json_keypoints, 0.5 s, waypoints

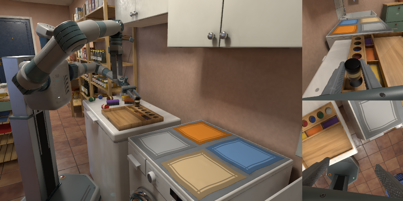R 513 -94 348, 0 0 -100, 0 -100 0, 128. L 561 345 94, 61 -69 -40, -75 -66 1, 41. Base. Camera 771 -1190 505, -6 96 -27, 100 6 0
{"right": {"points": [513.3, -94.1, 467.6, 513.0, -20.3, 347.5, 513.0, -168.3, 347.7]}, "left": {"points": [488.7, 427.3, 141.9, 538.4, 324.3, 94.4, 584.2, 365.0, 93.6]}, "base": [0.0, 0.0, 0.000]}

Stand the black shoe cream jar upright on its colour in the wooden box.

{"right": {"points": [513.4, -94.2, 467.9, 513.1, -20.3, 347.9, 513.1, -168.3, 348.0]}, "left": {"points": [488.4, 427.2, 127.5, 539.8, 325.6, 80.0, 582.9, 363.7, 80.0]}, "base": [0.2, 0.1, 0.000]}
